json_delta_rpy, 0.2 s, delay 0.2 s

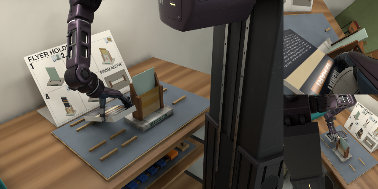R 219 -263 109, -10 19 -98, -90 -44 1, 81, tips 14 -10 102, 18 97 99, 3 96 102, -11 97 98, -23 89 84. Base. Camera 359 548 634, -25 -84 -49, -94 33 -8

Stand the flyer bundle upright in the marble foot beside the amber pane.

{"arm": {"position": {"x": 1.2, "y": 1.5, "z": 1.0}, "rotation": {"roll": 0.4, "pitch": -0.3, "yaw": -0.5}, "grip": 0.98, "thumb": {"thumb_x": -1.2, "thumb_y": -1.2, "thumb_z": 0.7}}}
